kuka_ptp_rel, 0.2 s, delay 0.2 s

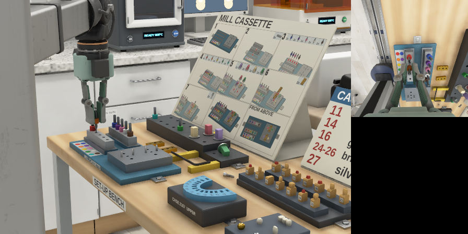R joints 41 93 139 136 0 -93 -41, 602 -483 75, 0 0 -100, -1 -100 0, 12. Torso joints 625. Camera -529 -24 390, 84 -49 -25, -50 -86 -1

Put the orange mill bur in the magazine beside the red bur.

PTP_REL {A1 0.00, A2 -0.37, A3 -0.2, A4 -0.1, A5 0.00, A6 0.37, A7 0.00}
GRIP(8.1)
